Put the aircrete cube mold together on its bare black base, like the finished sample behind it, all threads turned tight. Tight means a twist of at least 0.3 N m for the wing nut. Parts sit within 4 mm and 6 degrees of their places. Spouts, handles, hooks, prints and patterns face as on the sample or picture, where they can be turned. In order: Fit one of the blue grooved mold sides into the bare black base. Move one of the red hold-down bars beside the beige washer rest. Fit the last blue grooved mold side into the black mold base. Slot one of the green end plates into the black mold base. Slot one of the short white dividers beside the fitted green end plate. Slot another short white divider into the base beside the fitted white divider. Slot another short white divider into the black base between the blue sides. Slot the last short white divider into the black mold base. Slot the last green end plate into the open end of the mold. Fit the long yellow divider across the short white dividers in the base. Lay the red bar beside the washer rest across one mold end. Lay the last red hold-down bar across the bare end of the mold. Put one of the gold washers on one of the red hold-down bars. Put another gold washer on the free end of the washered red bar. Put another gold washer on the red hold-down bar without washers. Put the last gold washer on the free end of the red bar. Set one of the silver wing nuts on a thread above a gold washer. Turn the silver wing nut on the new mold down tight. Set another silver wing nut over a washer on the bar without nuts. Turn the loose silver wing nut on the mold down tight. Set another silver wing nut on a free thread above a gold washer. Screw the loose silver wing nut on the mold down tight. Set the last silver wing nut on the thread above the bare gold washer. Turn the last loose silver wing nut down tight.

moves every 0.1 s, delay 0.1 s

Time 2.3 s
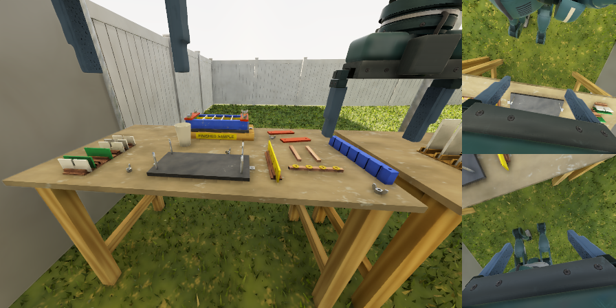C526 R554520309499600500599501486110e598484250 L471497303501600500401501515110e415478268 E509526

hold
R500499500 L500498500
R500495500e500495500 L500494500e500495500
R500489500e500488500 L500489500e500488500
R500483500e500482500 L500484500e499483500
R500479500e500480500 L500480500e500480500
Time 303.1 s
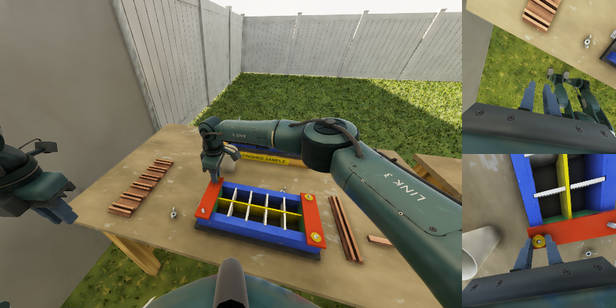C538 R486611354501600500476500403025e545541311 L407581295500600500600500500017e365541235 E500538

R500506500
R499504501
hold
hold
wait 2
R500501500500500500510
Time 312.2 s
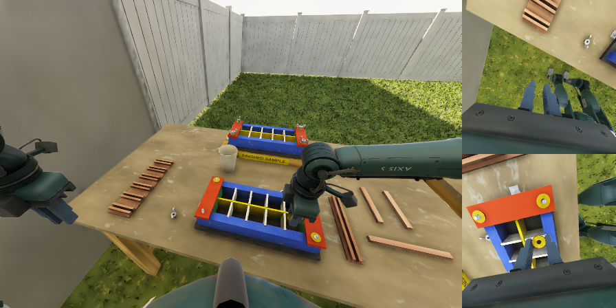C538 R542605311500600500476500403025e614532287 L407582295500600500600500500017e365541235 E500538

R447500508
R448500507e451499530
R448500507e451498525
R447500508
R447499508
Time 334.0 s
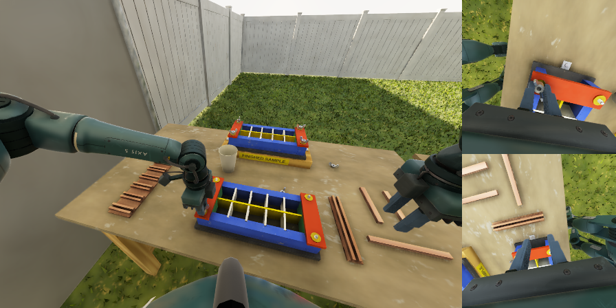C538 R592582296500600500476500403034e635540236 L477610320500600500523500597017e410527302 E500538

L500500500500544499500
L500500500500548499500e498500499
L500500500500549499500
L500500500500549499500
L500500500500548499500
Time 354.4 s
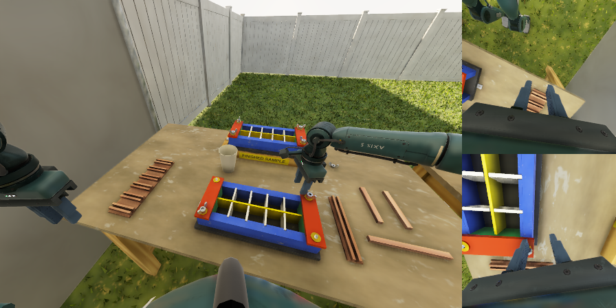C538 R563610343500600499492501600042e612537289 L407582296500600500400500497030e365541235 E500538

R518500506500478500500
R517500503500478500500
R509501497500477500500
R505500490500477500500
R504500485500478500500
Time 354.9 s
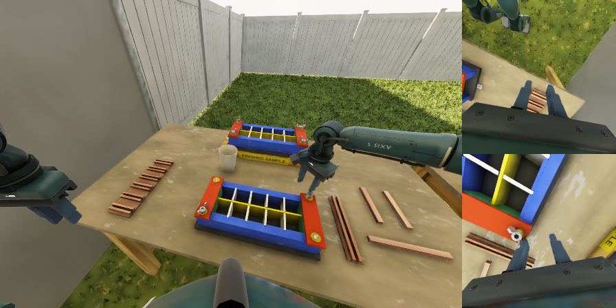C538 R569610344500600499451501587041e614537287 L407582296500600499400500497030e365541235 E500538

R502500484500478500500
R497500484500477499500
R489500480500477499500
R483500476499478500500
R484501479499478500500e501498499
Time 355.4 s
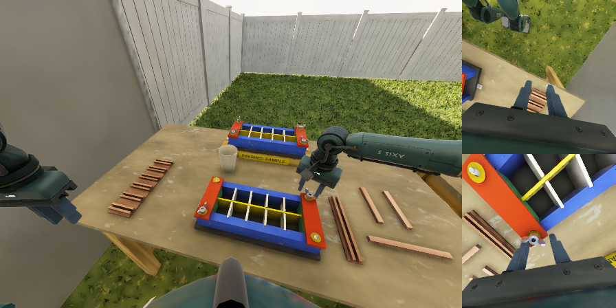C538 R567610335501600500420501560042e617537283 L407582296500600499400500497030e365541235 E500538

R486501487500478500500e498496502 Le500501499
R486501495500478500500
R484500499499478500500
R487499502499478501500
R491499504500478501500
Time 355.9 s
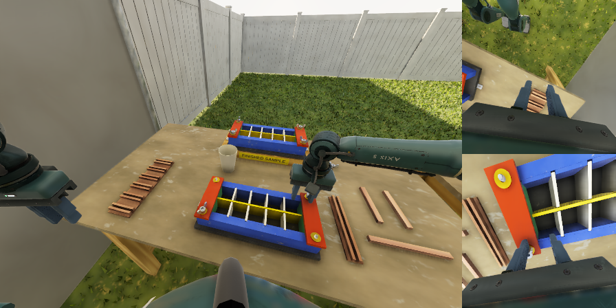C538 R559610330501600499402501522042e616536285 L407581296500600499400500497030e365541235 E500538

R495500512500477500500
R498500519500477500500
R501500517500478501500
R505500509500478500500
R511500502500477500500
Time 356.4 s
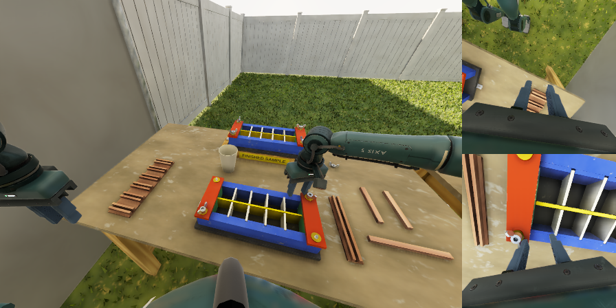C538 R558610336500600499402500481042e613537288 L407582296500600499400500497030e365541235 E500538

R515500501501477500500
R516500499501478500500e508498491
R515500494500478500500e509496489
R516500485500478500500
R518500478500478500500
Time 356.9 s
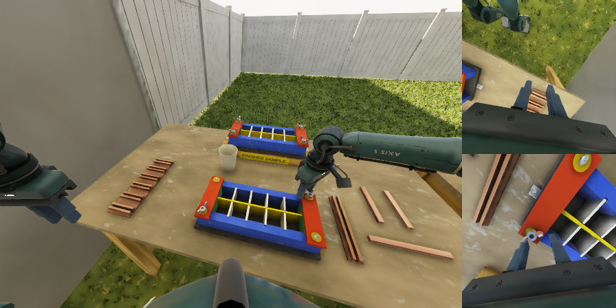C538 R565609335500600500419500442041e616536285 L407581296500600499400500497030e365540235 E500538

R516500479500478499500
R510501483500477500500
R502500485499477500500
R497500484499478500500
R495500487500478500500
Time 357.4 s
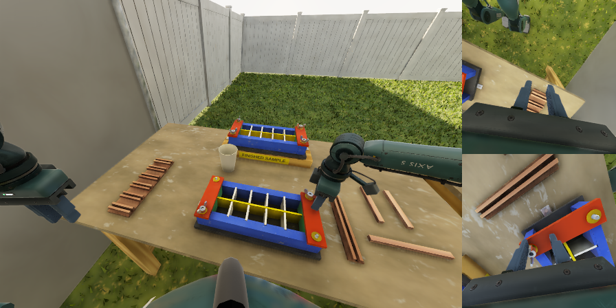C538 R570609325500600500449500414042e623536275 L407581296500600499400500497030e365540235 E500538

R494500491500478500500
R488500498499477500500e494495509
R482501503499477500500e491495515
R485500506500478500500
R492500507500478500500
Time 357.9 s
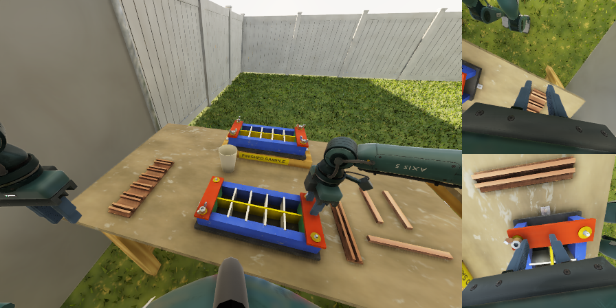C538 R564611323501600499489499401042e622537277 L407582296500600500400500497030e365541235 E500538

R499500511500478500500
R502500515500477500500
R505500515500477500500
R509500513501477501500
R518500513501478501500
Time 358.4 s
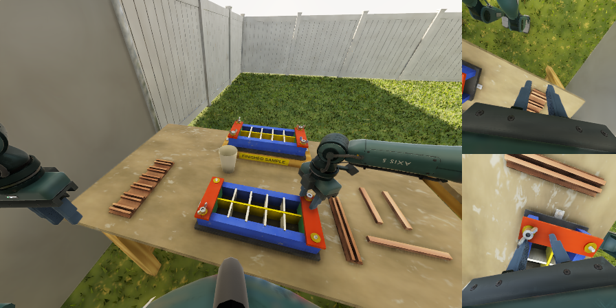C538 R565611329501600499531499405042e619537281 L407582296500600499400500497030e365541235 E500538

R526500514500478500500
R524500512500478499500
R518500506500478500500
R515500498500477500500
R515500494501477500500
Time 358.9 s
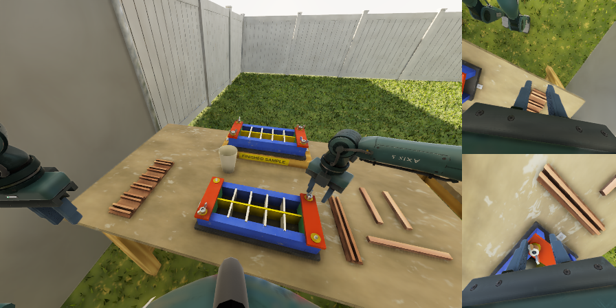C538 R576611334500600499567499425042e621538278 L407582296500600499400500497030e365541235 E500538

R511500493500478500500
R506500492500478499500e503497494
R499501487500477499500
R493500483500477500500
R492500486499477500500
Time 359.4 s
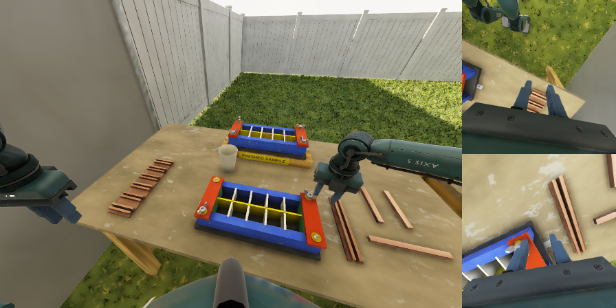C538 R579610329501600500591499459042e624537273 L407581296500600499400500497030e365541235 E500538

R492500494499478500500
R489501502500478500500
R486501505500477500500
R487501508500477500500
R490500511500478500500
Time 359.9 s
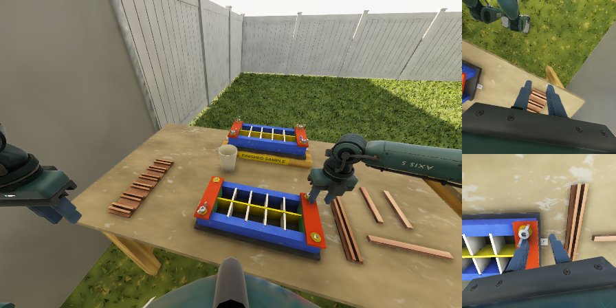C538 R573611328501600500600499500041e623537275 L407581296500600499400500497030e365541235 E500538

R493500516500478500500e491496513
R495500519500479500500
R496499515500487500500
hold
R500500502
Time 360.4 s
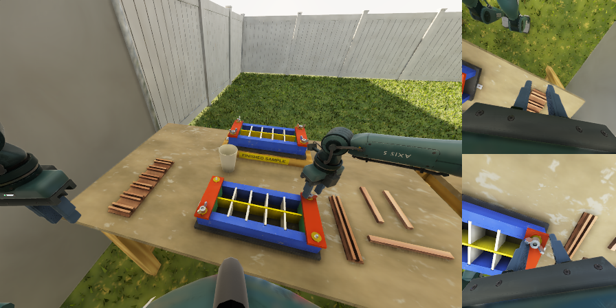C538 R570610335501600499595499532042e619536281 L407581296500600499400500497030e365541235 E500538

hold
R500500500
R497500497
R494501494
hold
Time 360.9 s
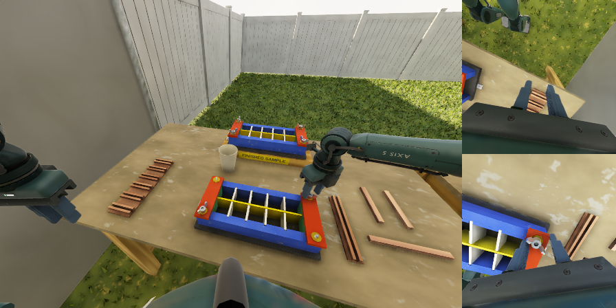C538 R569610335501600499595499532042e618536282 L407581296500600499400500497030e365541236 E500538

R499500498
hold
R500500500500499501460
R499500500500499501460
R500500500500500500462
R500500500
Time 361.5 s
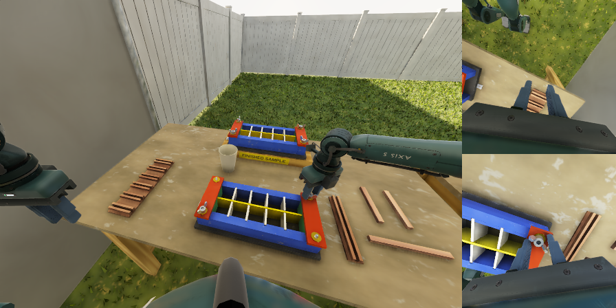C538 R568610334500600499595500532028e619536281 L407581296500600499400500497030e365541236 E500538

hold
hold
R500500500500506500500
R500500500500516500500
R500500500500529500500
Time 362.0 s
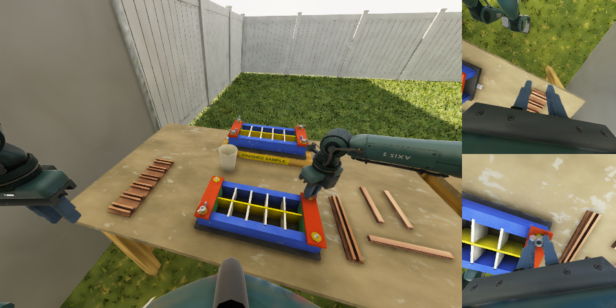C538 R568610334500600499596500529017e619536282 L407581296500600499400500497030e365541236 E500538

R500500500500540500500
R500500500500546500500
R500500500500548500500e500497500
R500500500500549500500
R500500500500549500500
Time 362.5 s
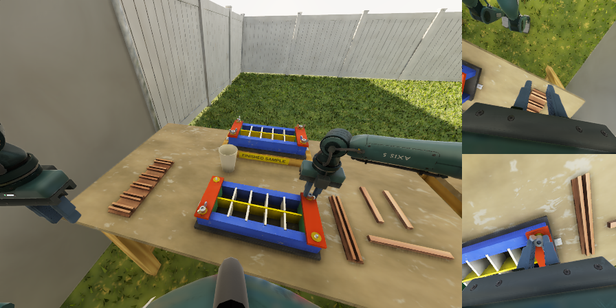C538 R568610334500600499591499459017e619537281 L407581296500600499400500497030e365541236 E500538

R500500500500548500500
R500500500500548500500
R500500500500544500500e499498501
R500500500500536500500
R500500500500524500500
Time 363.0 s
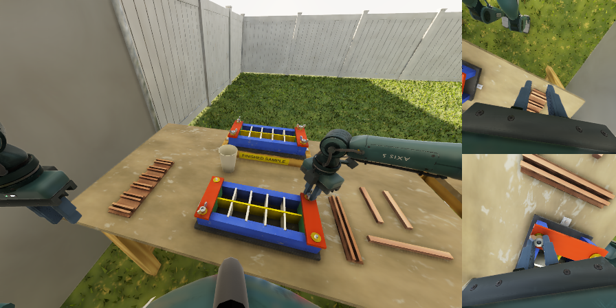C538 R568611334500600499528499404017e619537281 L407582296500600499400500497030e365541235 E500538

R500500500500512500500
hold
hold
R500500500500502500513
hold
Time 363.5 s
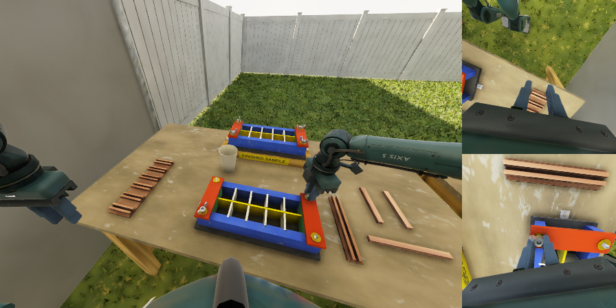C538 R568611334500600500508499400017e619537282 L407582296500600499400500497030e365541235 E500538

hold
hold
R500499500
R500494500
R500487500
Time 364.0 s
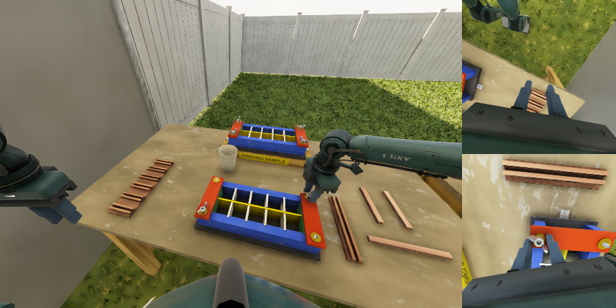C538 R568611334500600499507499400030e619537281 L407582296500600499400500497030e365541235 E500538

R501477499
R505473496500502499500
R519483486500508500500
R533498475500514500500
R542506470500517500500
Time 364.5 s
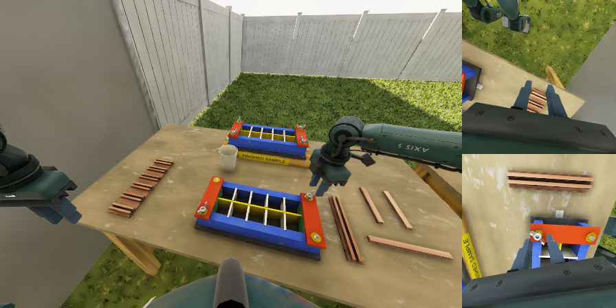C538 R572601331500600500502500400030e622534277 L407582296500600499400500497030e365541235 E500538

R542509469500517501500
R542510469500517501500
R541510469500517500500
R542510469500517500500
R542510470500517500500
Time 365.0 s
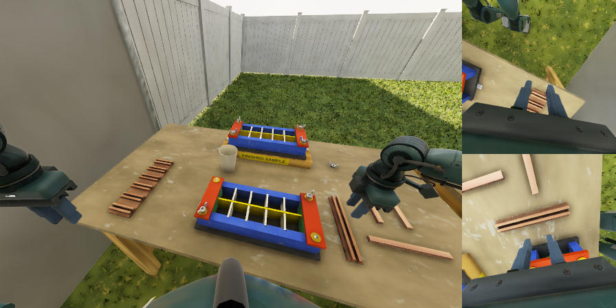C538 R595605314500600500470500405030e633539251 L407582296500600499400500497030e365541235 E500538

R542510470500517500500
R542510470500517500500e499509455
R543511469499517500500e496512456
R542511470499517500500e495510460
R541511470500517500500
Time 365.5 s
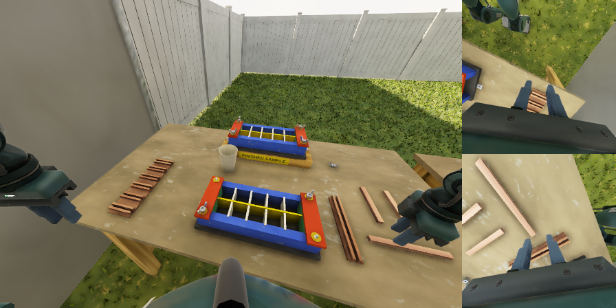C538 R618610298500600500442500419030e634544225 L407581296500600499400500497030e365541235 E500538

R542512470500517500500
R543511470500517500500
R543511470500517500500e491505474
R543511470500517500500e491507477
R542511470500517500500e493505484
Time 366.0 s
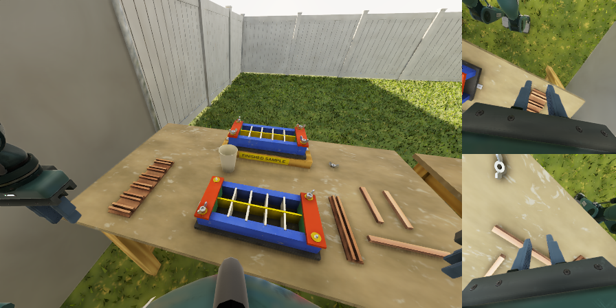C538 R641616281499600500419500441030e630546208 L407581296500600500400500497030e365541235 E500538

R542511470499517499500e494503487
R542511470499517499500e495503490
R540510472500516500500
R535509476500514500500
R525506482500510500500
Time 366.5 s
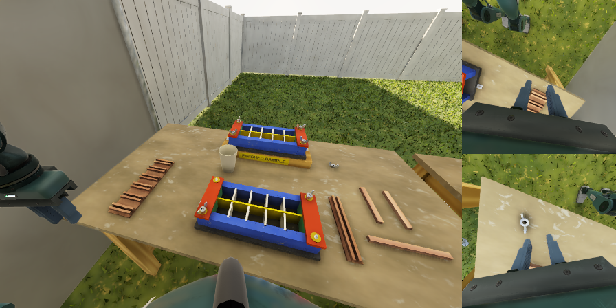C538 R663622264499600500405500469030e627549201 L407582296500600500400500497030e365541235 E500538

R515504489500506499500
R507502495500503499500
hold
hold
hold
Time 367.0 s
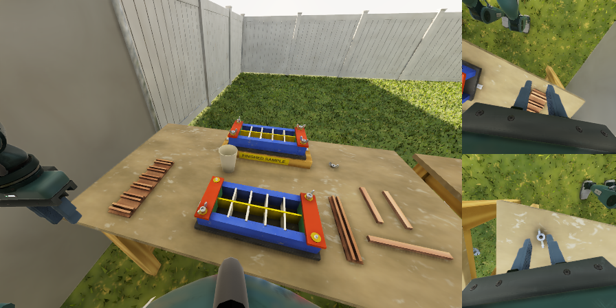C538 R671624259500600500402500480030e627549201 L407582296500600499400500497030e365541235 E500538

R498503501
R496507501
R497511501e500504501
R499513500e501505503
R500513501e501503503
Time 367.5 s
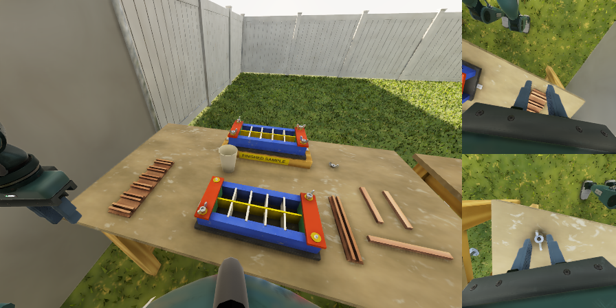C538 R670627259500600500402500480030e627549201 L407582296500600499400500497030e365541235 E500538

R499513500e501502503
R499511500e502501504
R500509500e501503503
Re501501502
R500504500500500500503
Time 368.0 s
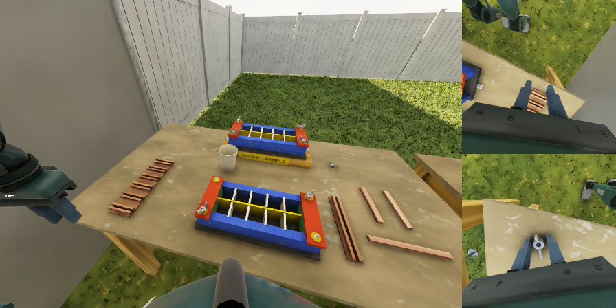C538 R670632259500600500402500480030e628551203 L407582296500600500400500497030e366541236 E500538

R500504500500500501503
R499504500500500501500
hold
hold
hold
R499504500500500501467
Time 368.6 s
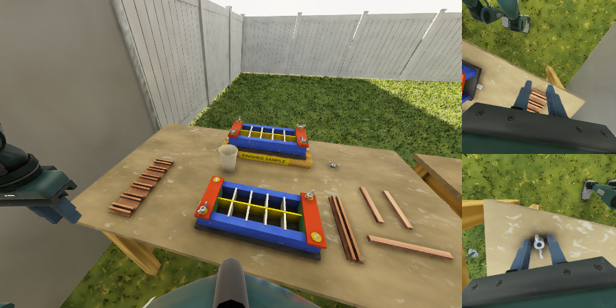C538 R670632259500600500402500480033e628550203 L407581296500600500400500497030e365541236 E500538

hold
R499504500
hold
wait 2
R498501499
R499495499
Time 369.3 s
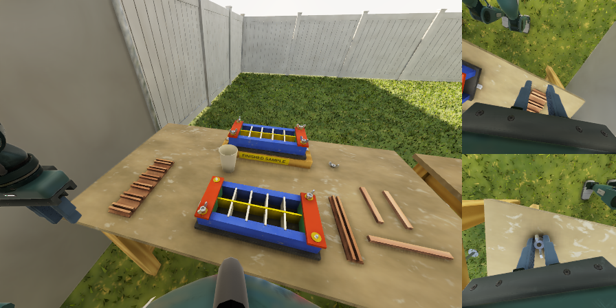C538 R670632259501600500402500480018e628550204 L407581296500600500400500497030e365541236 E500538

R496484501500499500500
R491472503500496500500e495497489
R481472507500491500500e495497489
R469481511500486500500e496496491
R462489514500483500500e497498494
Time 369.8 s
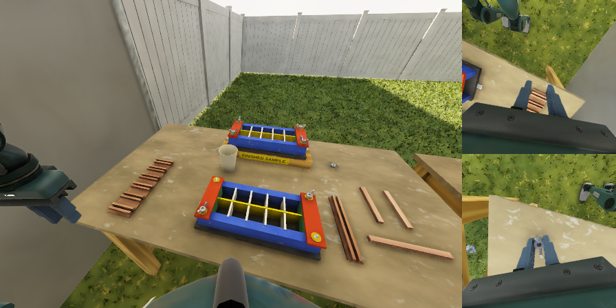C538 R666623261500600500404500473018e627549200 L407581296500600499400500497030e365541236 E500538

R459491515500482500500
R460490515500481500500
R459490515500481501500
R459490515500481501500e502500504
R460490515500482500500e503501506
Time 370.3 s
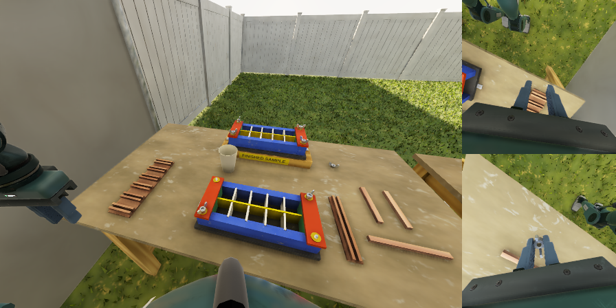C538 R644617269500600500418500443018e626546198 L407581296500600499400500497030e365541236 E500538

R461490515500482500500e504500507
R460490515500482500500
R460489515500482500500
R460489514500482500500
R460489515500481501500e509499521
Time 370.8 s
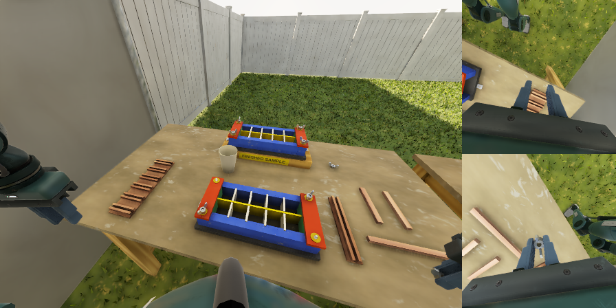C538 R623613277501600500442500419018e628546204 L407582296500600499400500497030e365541235 E500538

R461490514500482501500e509499524
R460490514500482500500e509499529
R460490515500482500500
R460491515500481500500
R461491515500481500500
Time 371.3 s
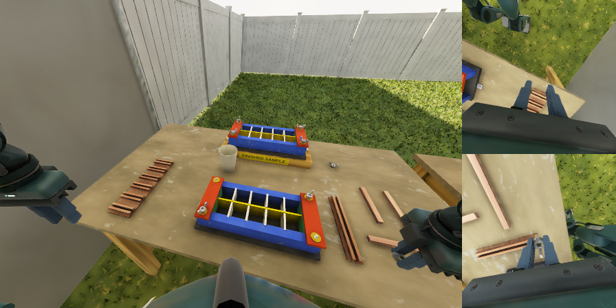C538 R601607286500600500473500404018e633544218 L407582296500600500400500497030e365541236 E500538

R461492515500482500500
R461493514500482501500
R461493515500482501500
R461493515500482500500
R463497514500483500500
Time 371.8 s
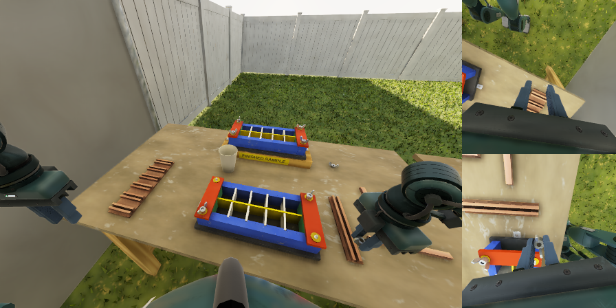C538 R579602294500600500507500400018e634540243 L407582296500600499400500497030e365541235 E500538

R468506512500485500500
R478512508500489500500e489497531
R489514504
R497510502
R500505500500500501500
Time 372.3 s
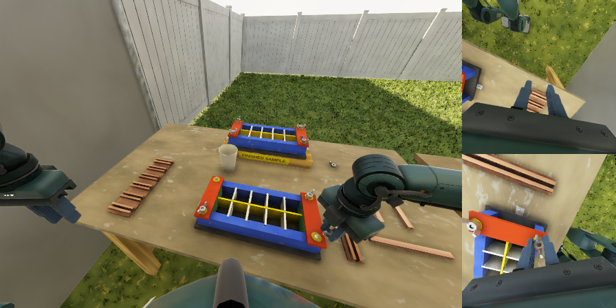C538 R565605299501600500530500405018e629537263 L407581296500600499400500497030e365541235 E500538

hold
hold
hold
R497501500
R494502501
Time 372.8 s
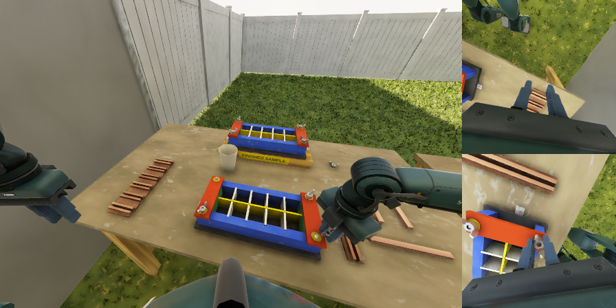C538 R565606300500600500530500405018e629538263 L407581296500600499400500497030e365541236 E500538

R491503502500500499500
R489504503
R492505502
R496504501
R499503500
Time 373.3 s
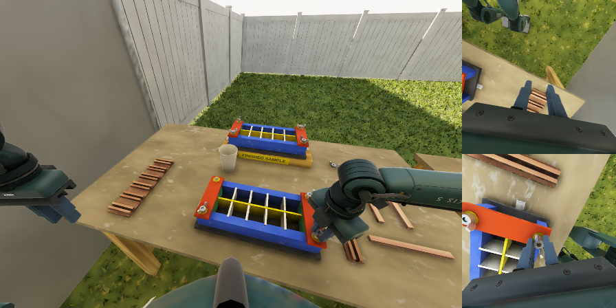C538 R560608300501600500530500405018e627538269 L407581296500600499400500497030e365541236 E500538

R501503500
R501503500
R501503500
R500503500
R500503500
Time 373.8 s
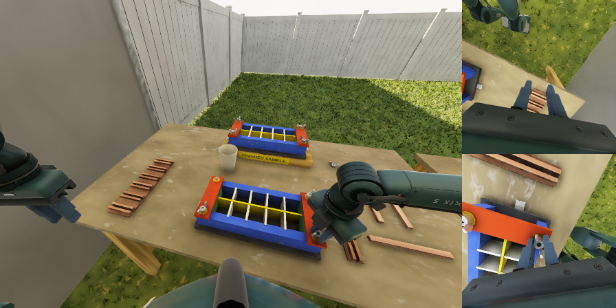C538 R560610300500600500530500405018e627539269 L407581296500600499400500497030e365541236 E500538

hold
hold
R501501500500511499500
R501501500500525499500
R500501500500538500500
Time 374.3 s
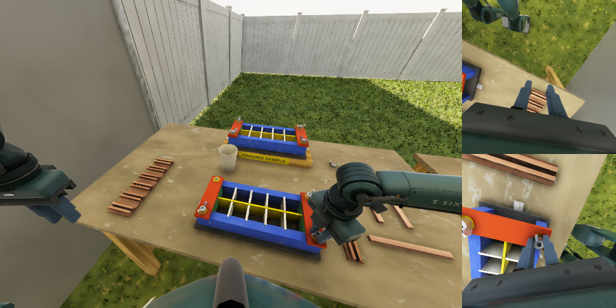C538 R560610301500600500519500402018e627539269 L407581296500600499400500497030e365541236 E500538

R500501500500547500500e499500501
R500501500500551499500
R500501501500552500500
R501501501500552500500
R501501501500552500500e500500501
